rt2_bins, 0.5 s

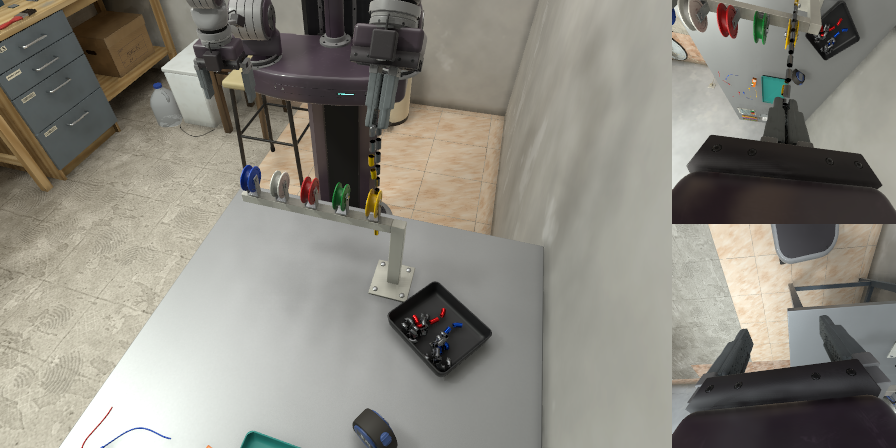R 294 -173 234, 0 0 -100, 0 100 0, 94. L 577 209 389, 53 -6 -85, 12 99 1, 7. Camera 1099 275 742, -65 -17 -74, -21 98 -4

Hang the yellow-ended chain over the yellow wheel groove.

0 128 128 128 128 128 128 0 170 123 90 128 131 130 255
